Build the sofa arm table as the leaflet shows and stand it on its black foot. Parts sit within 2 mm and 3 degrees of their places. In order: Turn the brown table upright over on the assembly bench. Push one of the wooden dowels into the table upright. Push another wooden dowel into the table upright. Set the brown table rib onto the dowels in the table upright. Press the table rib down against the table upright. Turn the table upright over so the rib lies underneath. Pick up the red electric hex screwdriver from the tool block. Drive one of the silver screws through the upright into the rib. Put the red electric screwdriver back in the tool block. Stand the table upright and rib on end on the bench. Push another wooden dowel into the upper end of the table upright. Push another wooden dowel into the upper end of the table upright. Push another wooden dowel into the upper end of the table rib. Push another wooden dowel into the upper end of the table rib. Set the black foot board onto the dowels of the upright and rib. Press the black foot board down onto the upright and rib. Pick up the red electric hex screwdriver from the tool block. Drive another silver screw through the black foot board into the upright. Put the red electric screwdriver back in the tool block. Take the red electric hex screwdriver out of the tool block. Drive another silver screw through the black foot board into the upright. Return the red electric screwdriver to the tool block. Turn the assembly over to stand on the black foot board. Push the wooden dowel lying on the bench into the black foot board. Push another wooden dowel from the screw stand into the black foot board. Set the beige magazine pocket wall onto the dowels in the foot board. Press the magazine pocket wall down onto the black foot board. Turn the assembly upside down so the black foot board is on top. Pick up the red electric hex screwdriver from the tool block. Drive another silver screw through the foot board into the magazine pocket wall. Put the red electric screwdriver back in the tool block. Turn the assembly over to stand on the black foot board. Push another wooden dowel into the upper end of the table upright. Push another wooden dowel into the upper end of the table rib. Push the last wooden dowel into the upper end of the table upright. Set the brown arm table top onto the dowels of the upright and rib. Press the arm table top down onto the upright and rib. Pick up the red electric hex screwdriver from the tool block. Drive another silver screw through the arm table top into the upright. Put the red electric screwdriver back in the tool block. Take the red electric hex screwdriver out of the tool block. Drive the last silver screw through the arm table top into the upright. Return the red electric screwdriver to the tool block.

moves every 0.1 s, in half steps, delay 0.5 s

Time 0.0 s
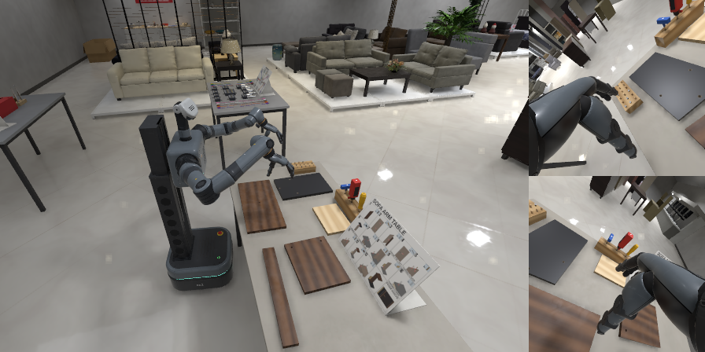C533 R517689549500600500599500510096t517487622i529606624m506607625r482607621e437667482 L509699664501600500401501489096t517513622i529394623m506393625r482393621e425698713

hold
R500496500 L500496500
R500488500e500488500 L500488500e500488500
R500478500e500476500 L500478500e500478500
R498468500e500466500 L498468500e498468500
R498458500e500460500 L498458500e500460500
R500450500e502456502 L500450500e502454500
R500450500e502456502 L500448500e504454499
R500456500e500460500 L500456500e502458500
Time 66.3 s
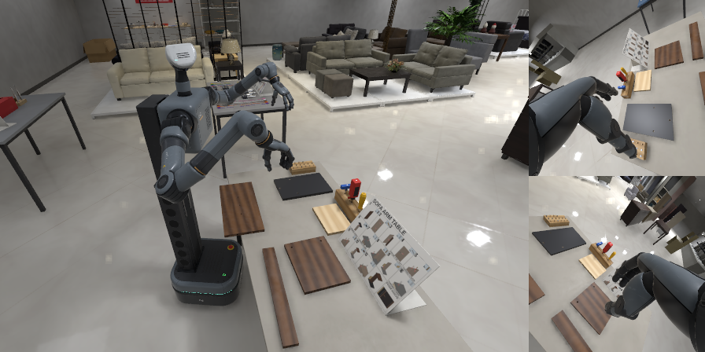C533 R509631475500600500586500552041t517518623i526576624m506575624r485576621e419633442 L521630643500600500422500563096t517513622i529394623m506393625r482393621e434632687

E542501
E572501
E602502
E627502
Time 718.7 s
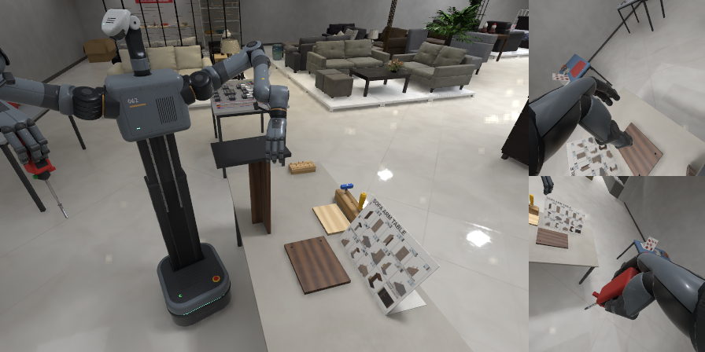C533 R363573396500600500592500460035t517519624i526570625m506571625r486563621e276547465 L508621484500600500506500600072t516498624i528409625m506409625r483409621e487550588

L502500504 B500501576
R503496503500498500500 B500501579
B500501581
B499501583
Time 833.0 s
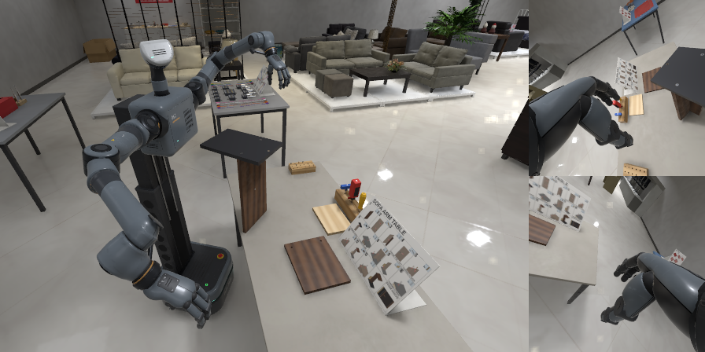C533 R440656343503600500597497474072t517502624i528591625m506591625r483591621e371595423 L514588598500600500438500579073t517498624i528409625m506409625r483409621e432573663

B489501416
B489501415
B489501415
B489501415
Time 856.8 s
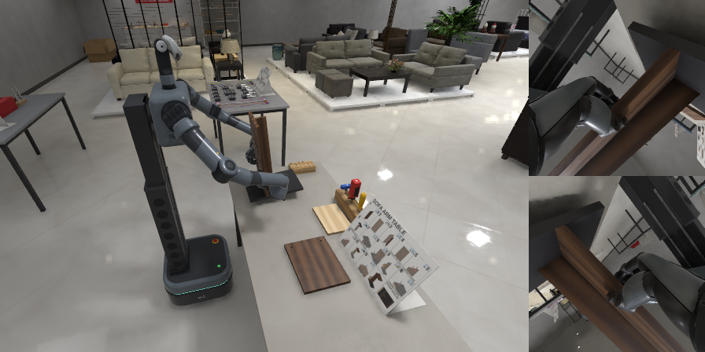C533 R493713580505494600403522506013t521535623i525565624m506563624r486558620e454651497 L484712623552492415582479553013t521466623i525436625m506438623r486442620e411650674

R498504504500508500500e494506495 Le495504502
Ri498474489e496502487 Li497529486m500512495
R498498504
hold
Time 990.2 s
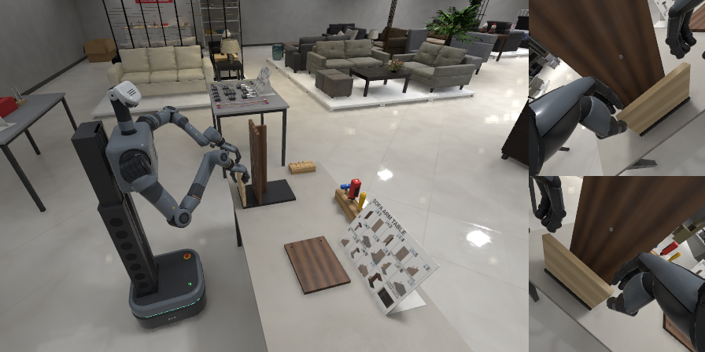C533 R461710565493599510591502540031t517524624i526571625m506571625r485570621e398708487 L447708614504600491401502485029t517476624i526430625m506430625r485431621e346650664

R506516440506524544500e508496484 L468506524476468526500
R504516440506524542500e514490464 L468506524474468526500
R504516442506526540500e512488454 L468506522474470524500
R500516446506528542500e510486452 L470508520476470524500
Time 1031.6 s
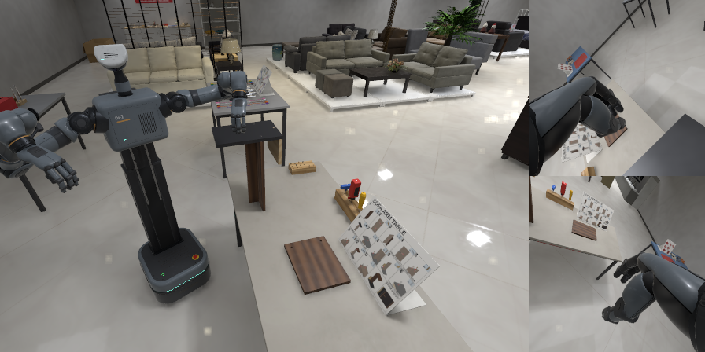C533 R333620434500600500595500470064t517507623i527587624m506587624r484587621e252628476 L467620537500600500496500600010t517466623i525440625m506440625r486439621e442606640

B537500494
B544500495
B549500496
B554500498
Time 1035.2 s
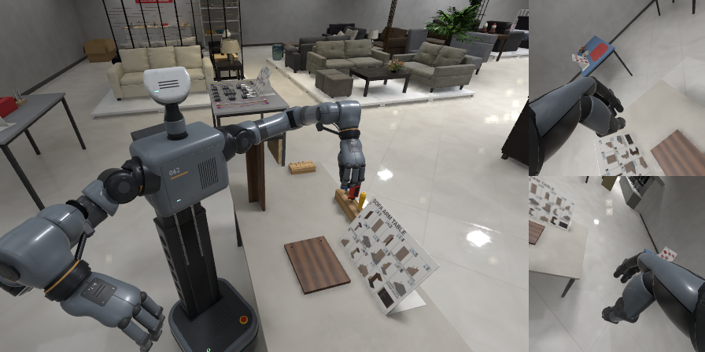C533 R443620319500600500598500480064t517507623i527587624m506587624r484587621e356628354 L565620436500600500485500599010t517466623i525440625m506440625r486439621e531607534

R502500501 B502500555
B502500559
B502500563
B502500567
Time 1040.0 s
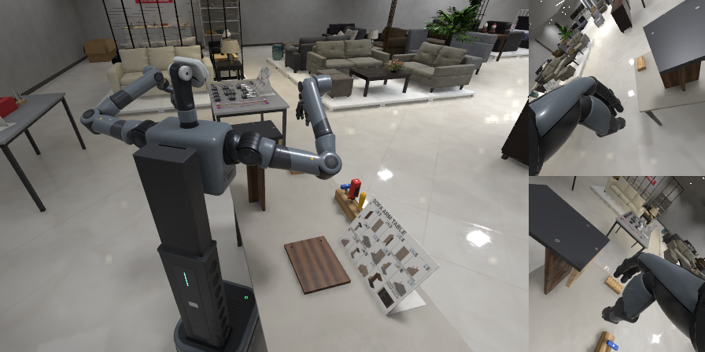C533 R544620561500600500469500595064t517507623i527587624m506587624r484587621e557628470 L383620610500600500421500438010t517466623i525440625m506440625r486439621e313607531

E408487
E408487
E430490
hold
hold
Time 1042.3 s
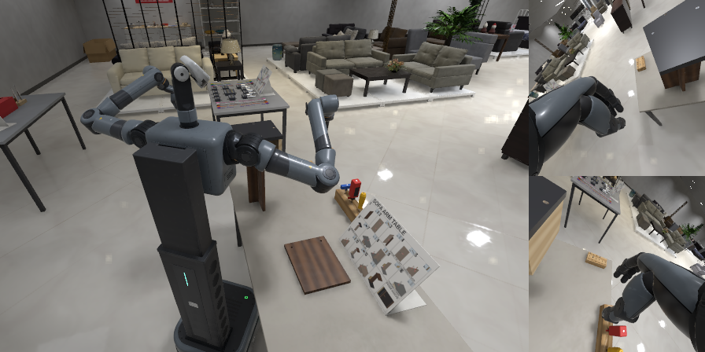C533 R568643561499600500520500598064t517507623i527587624m506587624r484587621e553637459 L383620610500600500421500438010t517466623i525440625m506440625r486439621e313607531

R560560501499538497500
R560560501500538500500
R560560501500538500500
R558558500501538498500
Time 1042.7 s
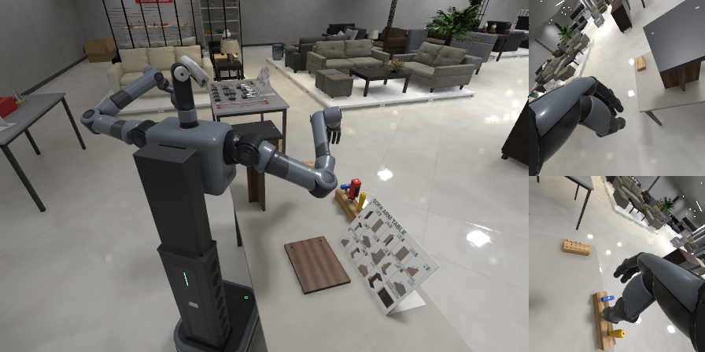C533 R580654561499600500544500590064t517507623i527587624m506587624r484587621e552640458 L383620610500600500421500438010t517466623i525440625m506440625r486439621e313607531

R558560500499538497500
R559560502499538497500
R559558502501538498500
R560560501500538500500
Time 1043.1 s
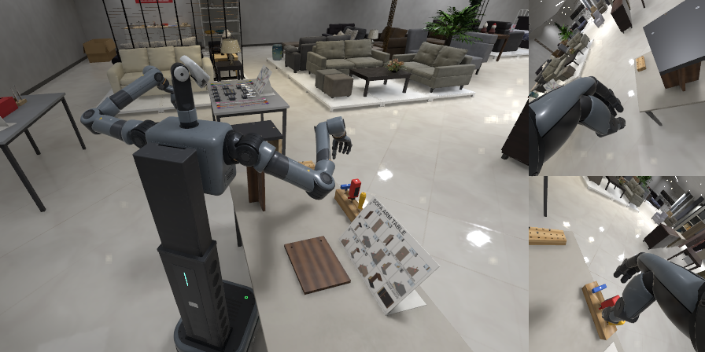C533 R593667562499600500567501574064t517507623i527587624m506587624r484587621e550644461 L383620610500600500421500438010t517466623i525440625m506440625r486439621e313607531

R557560502500536500500
R544558502501528498500
R529556501501520498500
R515534501
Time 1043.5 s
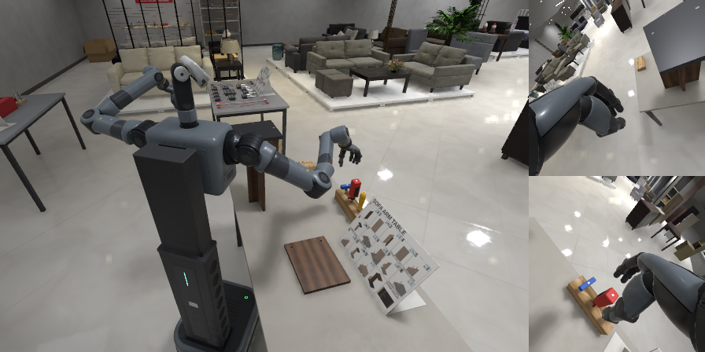C533 R608682562500600500587500549064t517507623i527587624m506587624r484587621e548648470 L383620610500600500421500438010t517466623i525440625m506440625r486439621e313607531

R504510500501504498500
hold
hold
R503512495500496500500
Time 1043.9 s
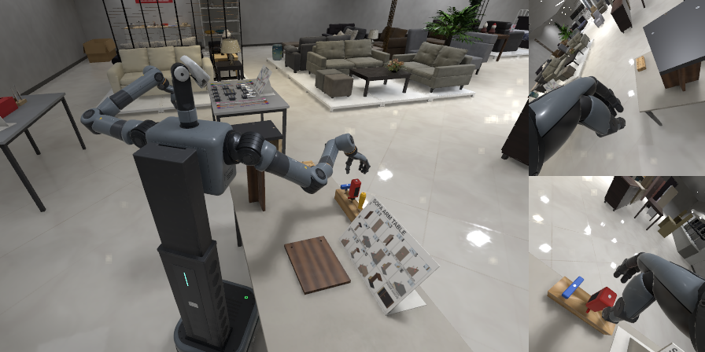C533 R619693562499600500596501529064t517507623i527587624m506587624r484587621e547650478 L383620610500600500421500438010t517466623i525440625m506440625r486439621e313607531

R504526491500494500500
R504536491500494500500
R503540495
R499542497
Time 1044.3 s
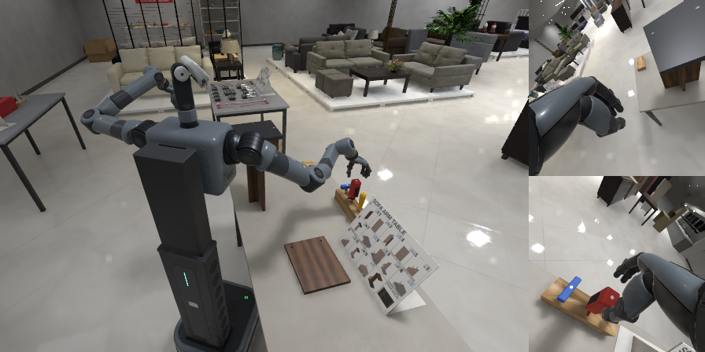C533 R621698562500600500597500523064t517507623i527587624m506587624r484587621e546651481 L383620610500600500421500438010t517466623i525440625m506440625r486439621e313607531

R497544501
R500544500
R500544500
R500544500
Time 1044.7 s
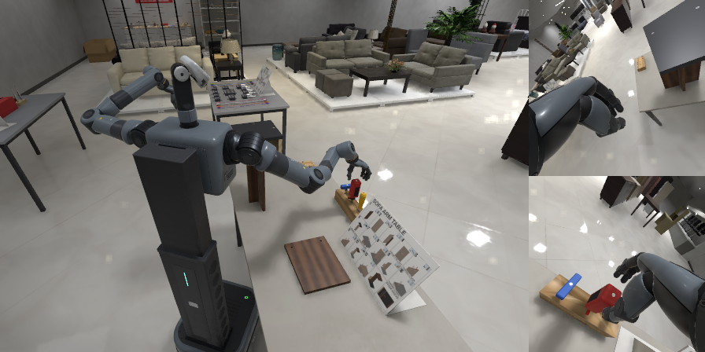C533 R621703561500600500596500527064t517507623i527587624m506587624r484587621e545652480 L383620610500600500421500438010t517466623i525440625m506440625r486439621e313607531

R498542499
R498526499
hold
hold
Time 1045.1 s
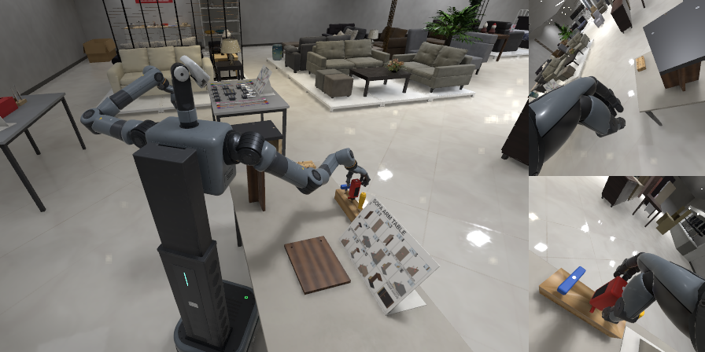C533 R621712561500600500596500527064t517507623i527587624m506587624r484587621e543654482 L383620610500600500421500438010t517466623i525440625m506440625r486439621e313607531

Rt500505500i500496500m500497500r500498500
Rt500507500i499494500m500495500r500495500
Ri499494500m500495500
Rt500506500i499494500m500495500r500495500
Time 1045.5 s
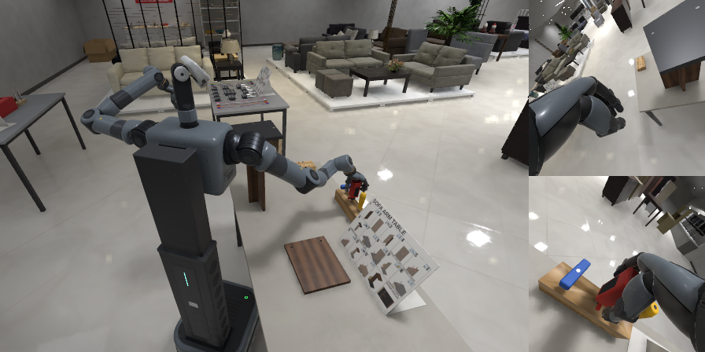C533 R621721561500600500596500527064t517507623i527587624m506587624r484587621e541656485 L383620610500600500421500438010t517466623i525440625m506440625r486439621e313607531

Ri499495500m500495500r500495500
Rt500504500i500495500m500495500r500495500
Ri500495500m500495500r500495500
Rt500503500m500495500r500495500
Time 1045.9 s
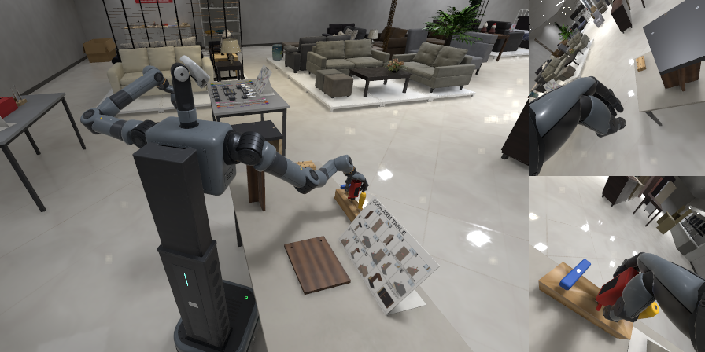C533 R621721561500600500596500527054t517512623i527582624m506583624r484584621e541656485 L383620610500600500421500438010t517466623i525440625m506440625r486439621e313607531

Rt500503500i500501500m500495500r500495500
Rt500503500m500495500r500495500
Rt499503501m500501500r501494500
Rt500507500i500495500m500497499r500496500
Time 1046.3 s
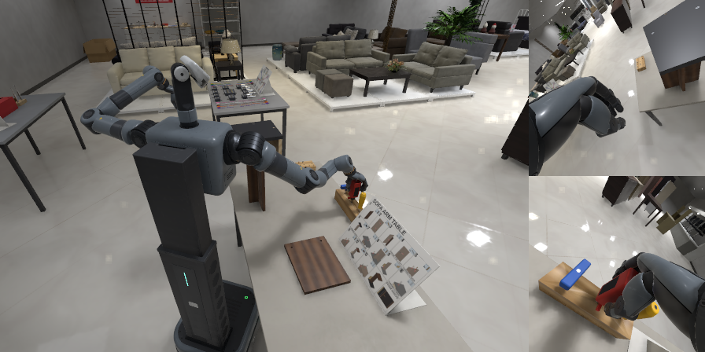C533 R621721561500600500596500527045t517516623i526577624m506578625r485579621e541656485 L383620610500600500421500438010t517466623i525440625m506440625r486439621e313607531

Rt502526493i499484497m500491497
Rt505541483i498475493m500485495
Rt505545479i498473491m500483494
Rt506545479i498471491m500480494r500499500
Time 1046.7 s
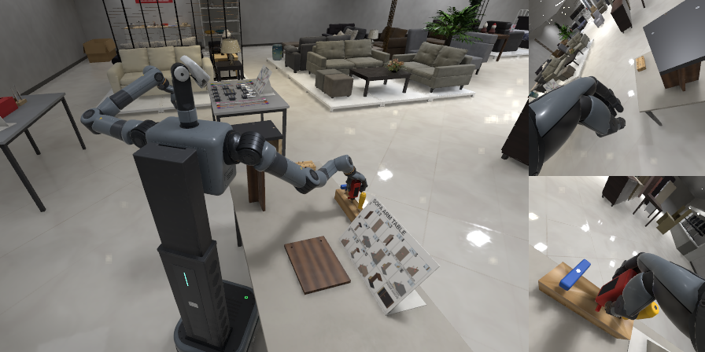C533 R621721561500600500596500527041t517518623i526577624m506575625r485573621e541656485 L383620610500600500421500438010t517466623i525440625m506440625r486439621e313607531

Rr500498500
hold
Rm500479493
hold
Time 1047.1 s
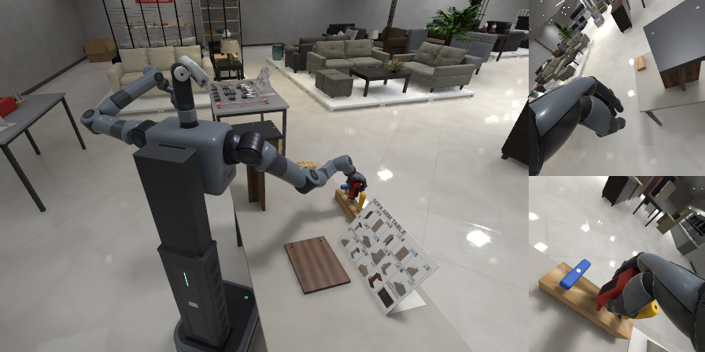C533 R621721561500600500596500527036t517523623i526575624m506575625r485570621e541656485 L383620610500600500421500438010t517466623i525440625m506440625r486439621e313607531

R501492498
R501482498
R500466500
R500450500e515486483
R498446499
R500444500
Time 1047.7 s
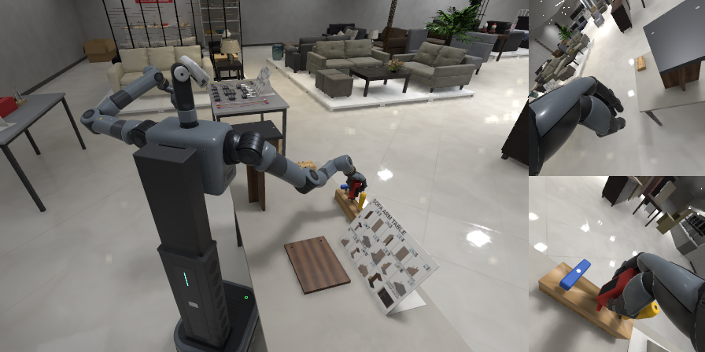C533 R621721561500600500596500527035t516523623i526575624m506576625r485569621e541656485 L383620610500600500421500438010t517466623i525440625m506440625r486439621e313607531

R502446501
R500448500t508545479
R500442500
R497434496
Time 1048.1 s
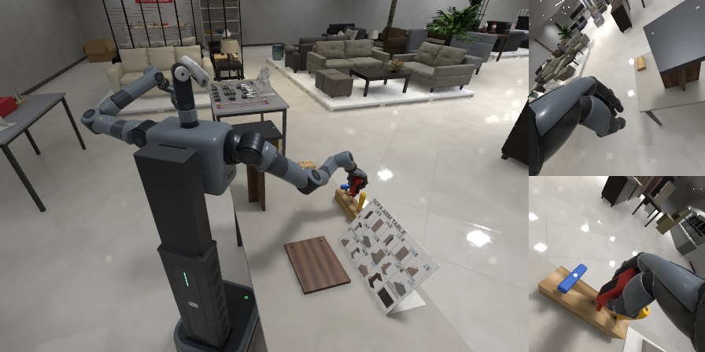C533 R621712560500600500596500527035t516523623i526575624m506575625r485569621e544654481 L383620610500600500421500438010t517466623i525440625m506440625r486439621e313607531

R492424480500494500500
R486418462500486500500
R484414452500482500500
R483414449499482502500e515470434
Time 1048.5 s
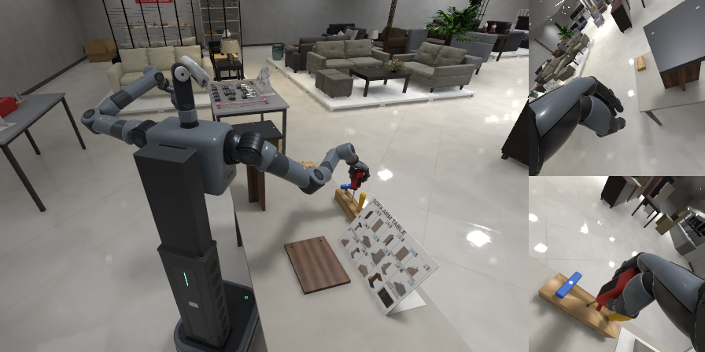C533 R622702560500600500596500527035t516523623i526575624m506575625r486569621e545652479 L383620610500600500421500438010t517466623i525440625m506440625r486439621e313607531

R482414451497484501500e512466439
R481414453497484501500
R481414453499482502500
R481414453499482502500
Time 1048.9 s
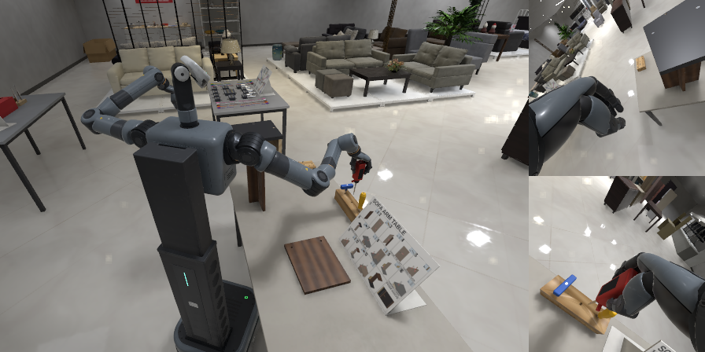C533 R619684554500600500594499535035t516523623i526575624m506575625r486568621e549648467 L383620610500600500421500438010t517466623i525440625m506440625r486439621e313607531

R481414453499484502500
R483414449500484500500t509545478
R483416449499484502500
R482416451499484502500
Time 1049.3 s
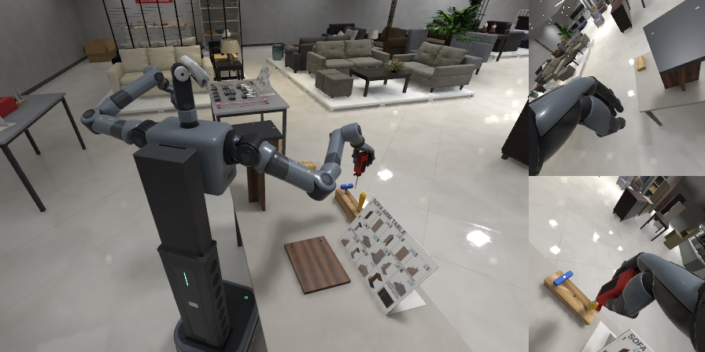C533 R615668544500600499589500545035t516523623i526575624m506575625r486568621e550642458 L383620610500600500421500438010t517466623i525440625m506440625r486439621e313607531

R481414453499484502500
R479414452499482502500
R480412450498482499500
R483420454498484499500
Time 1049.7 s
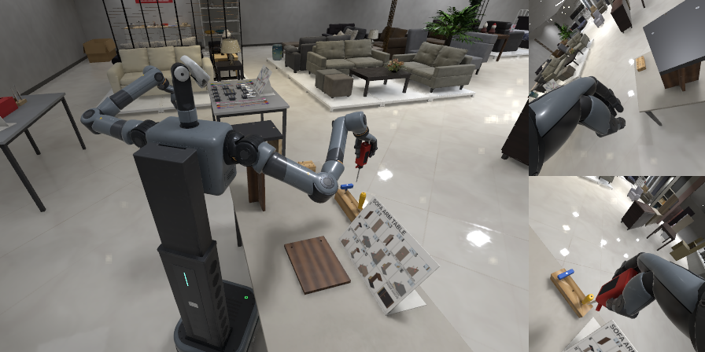C533 R611647532500600499582501557035t518523623i526575624m506575625r486568621e550638447 L383620610500600500421500438010t517466623i525440625m506440625r486439621e313607531

R490450471
hold
Rt506545479
hold
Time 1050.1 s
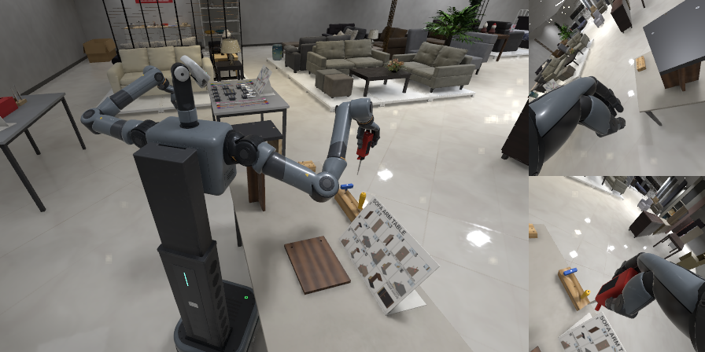C533 R607631523500600498575501567035t519523623i526575624m506575625r486568621e550635445 L383620610500600500421500438010t517466623i525440625m506440625r486439621e313607531

hold
R498496499
hold
R498494499
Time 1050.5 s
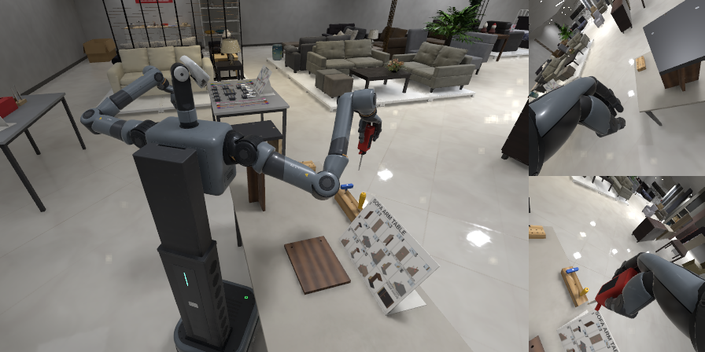C533 R605623518501600498571501570035t519523623i526575624m506575625r486568621e551633444 L383620610500600500421500438010t517466623i525440625m506440625r486439621e313607531

hold
hold
R498498499t505545479
hold
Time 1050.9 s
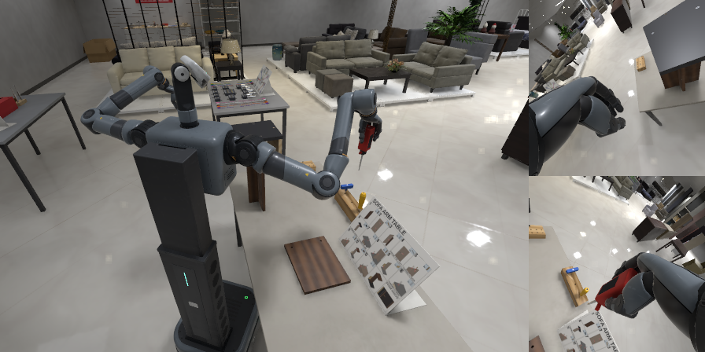C533 R606623518500600498571501570035t519523623i526575624m506575625r486568621e551633444 L383620610500600500421500438010t517466623i525440625m506440625r486439621e313607531

R498494499e500492496 L498496499
R498484499e500482496 L498486499e500488500
R498470499e501470498 L498474499e500474500
R498458499e502460501 L498460499e500462500
R498448499e503454504 L498450499e501454503
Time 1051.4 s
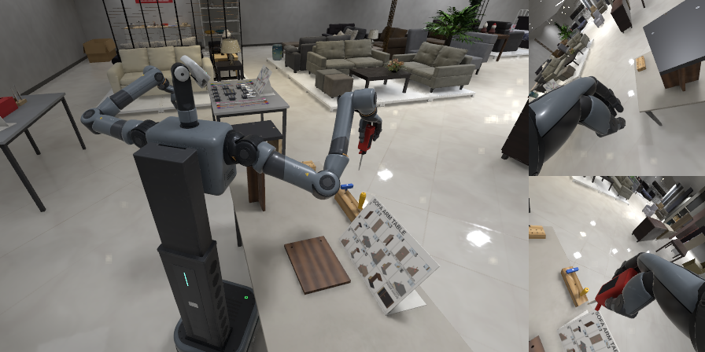C533 R606623518500600498571501570035t518523623i526575624m506575625r486568621e551633445 L383620610500600500421500438010t517466623i525440625m506440625r486439621e313607531

R498446499e503452504 L498448499e501452503
R500452500e502454501 L498456499e500456500
R500458500e500458500 L498462499e500460500
R498456499e500458500 L500460500e500458500
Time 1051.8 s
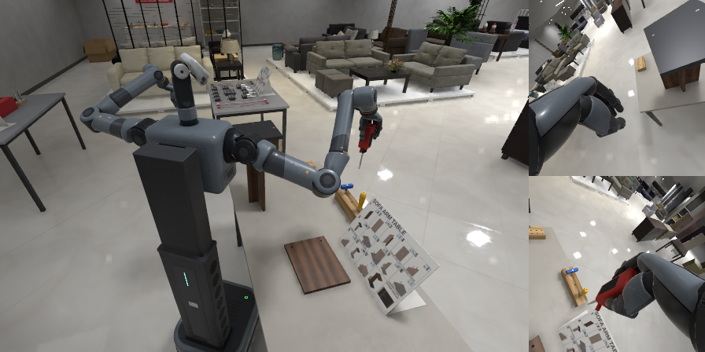C533 R605620518500600498571501570035t518523623i526575624m506575625r486568621e551629444 L383617610500600500421500438010t517466623i525440625m506440625r486439621e313604531

R497456501e500458500 L500458500e500458500
R498456499e502458501 L498458499e500458500
R498458499e502460501 L498462499e500462500
R498462499e500462500 L498464499e500464500
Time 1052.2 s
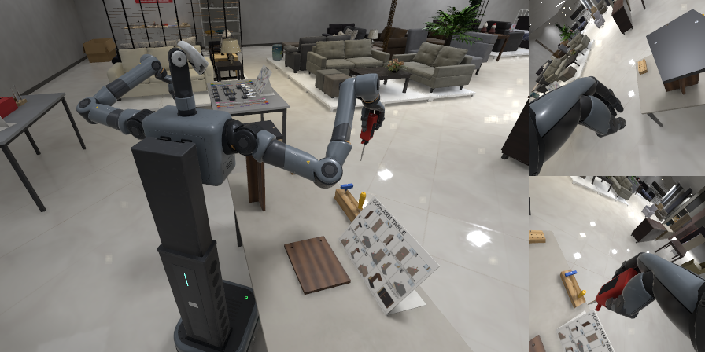C533 R606608518500600498571501570035t518523623i526575624m506575625r486568621e551617444 L383605610500600500421500438010t517466623i525440625m506440625r486439621e313592531

R500460500e500460500 L498462499e500462500
R500462500e500462500 L497464501e500462500
R498470499e498468499 L498474499e498468499
R498484499e496482498 L498486499e499482497
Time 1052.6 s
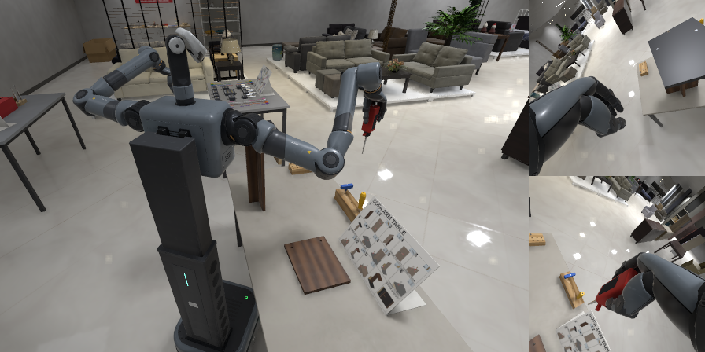C533 R605599518500600498571501570035t518523623i526575624m506575625r486568621e551608444 L383596610500600500421500438010t517466623i525440625m506440625r486439621e313582531

Re498494499
hold
hold
hold
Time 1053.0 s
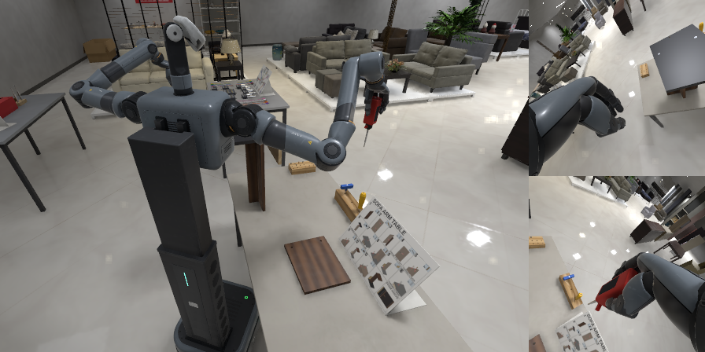C533 R606592518500600498571501570035t518523623i526575624m506575625r486568621e551601444 L383589610500600500421500438010t517466623i525440625m506440625r486439621e313576531

B499500502
B496500510
R496494498 B490500523
R494494499500498500500 B483499538
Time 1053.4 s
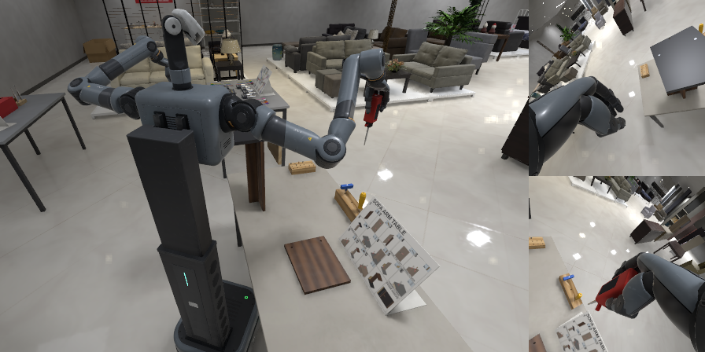C533 R605590518500600498571501570035t518523623i526575624m506575625r486568621e551599444 L383587610500600500421500438010t517466623i525440625m506440625r486439621e313574531

L490498493 B477499550
R491492495 B472498560
B469498567
B467498571
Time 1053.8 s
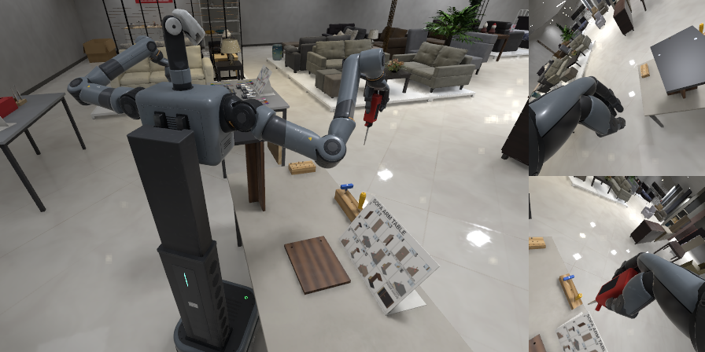C533 R605590519500600498571502571035t517523623i526575624m506575625r486568621e551599444 L382587609500600500422500438010t517466623i525440625m506440625r486439621e312574529

R501498498 B466498571
B466498570
B468498568
B472498561
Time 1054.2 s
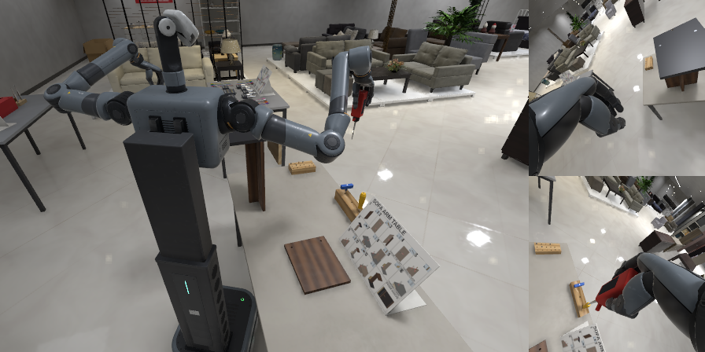C533 R594590535500600497559502581035t517523623i526575624m506575625r486568621e551599453 L359587592500600500432500427010t517466623i525440625m506440625r486439621e303574503

B476499551
R500498503 B480499539
B487499527
R504500502 L503500505 B494500514
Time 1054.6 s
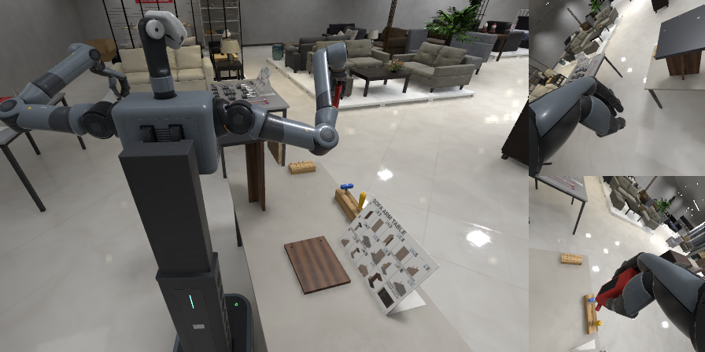C533 R572590555501600498540502592035t517523623i526575624m506575625r486568621e549599466 L331587559500600500449500414010t517466623i525440625m506440625r486439621e295574460

R504500502 L504500507 B502500505
B511500506
L498502508 B522500515
R495500508 B533500525
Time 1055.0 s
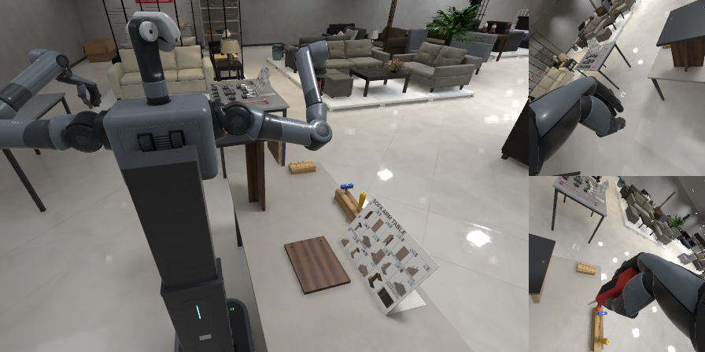C533 R553590566502600498524501597035t517523623i526575624m506575625r486568621e545599475 L315587531500600500464500407010t517466623i525440625m506440625r486439621e296574428

R490498511 B542501532
R488498511 L489506509 B550502538
R491498509500500500500 B557502541
B563502542
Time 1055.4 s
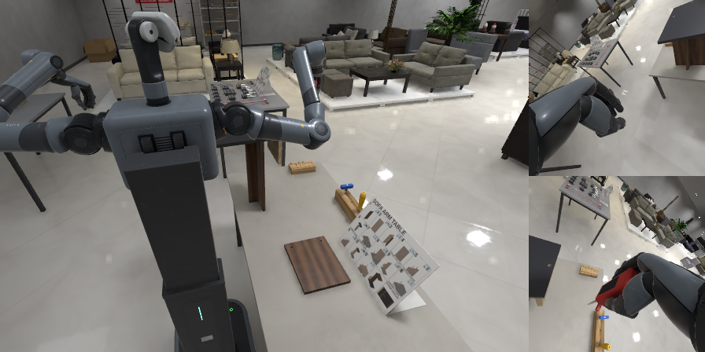C533 R550590569501600498522501598035t517523623i526575624m506575625r486568621e543599479 L313587527500600500467500406010t517466623i525440625m506440625r486439621e296574424

R496498502 B565502543
B565503545
B564503545
B561503541
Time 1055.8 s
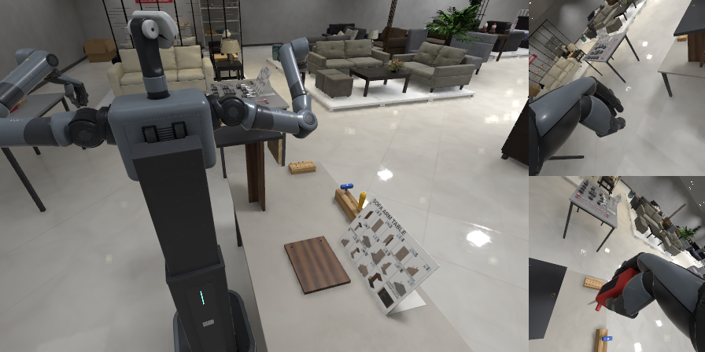C533 R532590597501600498513501599035t517523623i526575624m506575625r486568621e534599506 L299587534500600500475500403010t517466623i525440625m506440625r486439621e292574429

B556502537
B550502533
B542501527
R507494492 B532501521
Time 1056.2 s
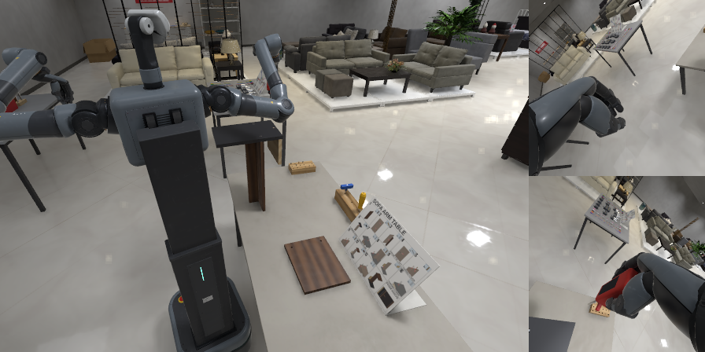C533 R500590637501600499500501600035t517523623i526575624m506575625r486568621e513599546 L277587544500600500488500401010t517466623i525440625m506440625r486439621e284574438

L507496493 B522501514
R510494490 L509496492 B511500507
R508494489 B505500497
Rt505545479 B510500490
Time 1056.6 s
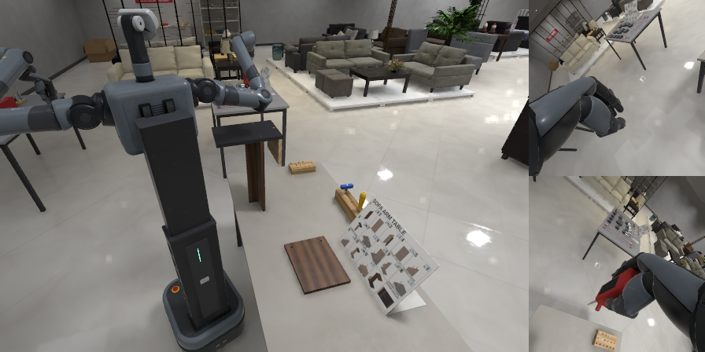C533 R462590671502600498487502599035t517523623i526575624m506575625r486568621e487599584 L254587550500600500501500400010t517466623i525440625m506440625r486439621e275574446

B520500484
B530500477
R489504516 L487508519 B540499470
B548499464
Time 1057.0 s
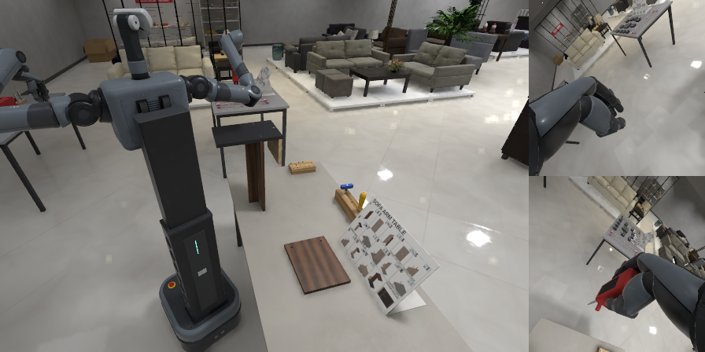C533 R451590680502600498483502599035t517523623i526575624m506575625r486568621e481599592 L248588551500600500505500400010t517466623i525440625m506440625r486439621e273574448

R496502509 L494504512 B555498461
B559498458
R507498496500502500500 B563498454
B566497452
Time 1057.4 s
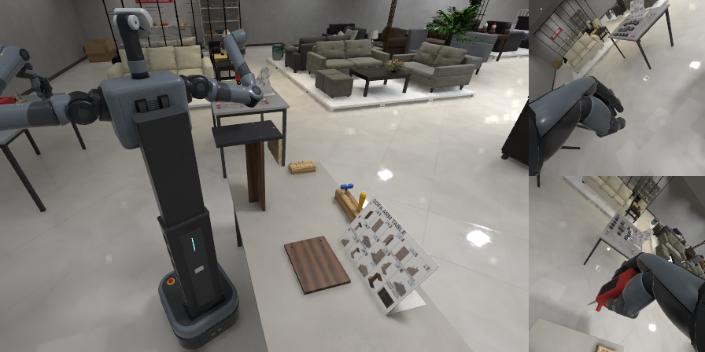C533 R456589680501600500487501599035t516523623i526575624m506575625r486568621e480599594 L247586560500600501501501400010t517466623i525440625m506440625r486439621e266574459

B568497451
B566497452
B563497456
B561497457
